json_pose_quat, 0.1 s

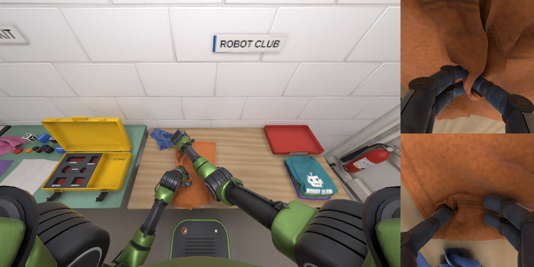R 626 128 24, 2 6 -100, -99 10 -1, 40, tips 0 -29 146, 12 28 147, -12 28 147. L 373 69 48, 1 -31 -95, 99 13 -4, 0, tips 0 10 146, 12 -5 148, -12 -5 147. Base. Head 0 52. Camera 108 2 856, 61 0 -79, 0 -100 0
{"right": {"position": [0.626, 0.128, 0.024], "rotation": [0.027, -0.669, 0.742, 0.015], "gripper": 0.040, "thumb": [0.000, -0.029, 0.146], "index": [0.012, 0.028, 0.147], "middle": [-0.012, 0.028, 0.147]}, "left": {"position": [0.373, 0.069, 0.048], "rotation": [0.107, 0.648, 0.745, -0.118], "gripper": 0.000, "thumb": [0.000, 0.010, 0.146], "index": [0.012, -0.005, 0.148], "middle": [-0.012, -0.005, 0.147]}, "base": [0.000, 0.000, 0.000], "head": [0.001, 0.908]}

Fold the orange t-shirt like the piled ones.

{"right": {"gripper": 0.029, "thumb": [0.000, -0.024, 0.146], "index": [0.012, 0.024, 0.147], "middle": [-0.012, 0.023, 0.147]}, "left": {"thumb": [0.000, -0.010, 0.136], "index": [0.012, 0.011, 0.140], "middle": [-0.012, 0.008, 0.140]}, "head": [0.001, 0.909]}
